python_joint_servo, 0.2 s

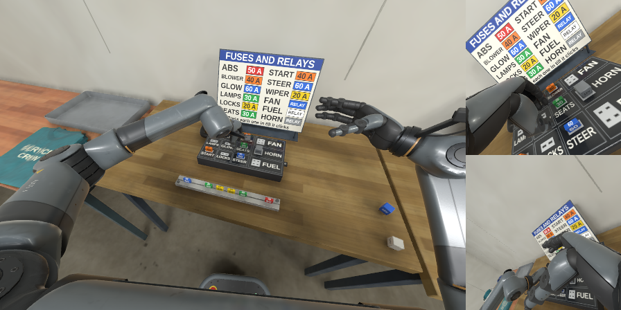R joints -6 39 19 120 -77 55 -139, 470 -195 339, 8 99 -10, 100 -8 -5, 96, tips 17 -13 122, 29 106 123, 6 107 125, -18 107 121. L joints 55 45 -51 96 -139 65 -132, 611 34 100, 9 -5 -99, -98 19 -10, 27, tips 17 -25 123, 26 -69 125, 6 -68 125, -13 -40 66. Torso joints 691. Base. Camera 128 6 582, 65 5 -76, 8 -100 0
right.servo_j([-0.100, 0.689, 0.337, 2.093, -1.342, 0.961, -2.420])
right.gripper.move(0.096)
right.move_thumb(0.017, -0.013, 0.122)
right.move_index(0.029, 0.106, 0.123)
right.move_middle(0.006, 0.107, 0.125)
right.move_ring(-0.018, 0.107, 0.121)
left.servo_j([0.952, 0.793, -0.898, 1.676, -2.430, 1.130, -2.298])
left.gripper.move(0.027)
left.move_thumb(0.017, -0.025, 0.123)
left.move_index(0.026, -0.069, 0.125)
left.move_middle(0.006, -0.068, 0.125)
left.move_ring(-0.013, -0.040, 0.066)
torso.move(0.691)
base.move(0.000, 0.000, 0.000)

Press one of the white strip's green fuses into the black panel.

right.servo_j([-0.102, 0.688, 0.337, 2.094, -1.342, 0.960, -2.422])
left.servo_j([0.869, 0.915, -0.873, 1.867, -2.423, 1.170, -2.259])
left.move_thumb(0.017, -0.024, 0.123)
left.move_middle(0.006, -0.069, 0.124)
